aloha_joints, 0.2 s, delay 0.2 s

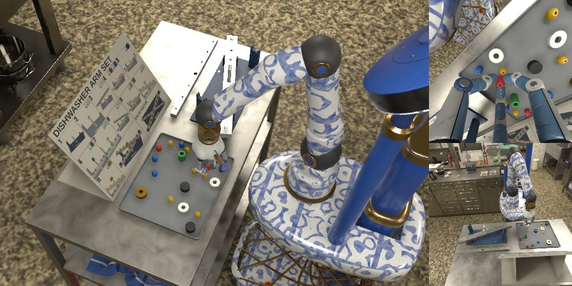R joints 23 7 42 133 -7 42 4, 359 90 68, 0 0 -100, 94 34 0, 12, tips 0 -14 146, 12 7 146, -12 7 146. Torso joints 523. Base. Camera 82 838 1360, 18 -53 -83, -93 -37 3
[0.410, 0.125, 0.734, 2.313, -0.119, 0.738, 0.067, 0.08, 0.000, -0.014, 0.146, 0.012, 0.007, 0.146, -0.012, 0.007, 0.146, 0.523, 0.000, 0.000, 0.000]

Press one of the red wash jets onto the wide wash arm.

[0.612, 0.021, 0.600, 2.284, -0.016, 0.843, -0.342, 0.00, 0.000, 0.001, 0.138, -0.008, -0.004, 0.134, 0.007, -0.004, 0.134, 0.523, 0.000, 0.000, 0.000]
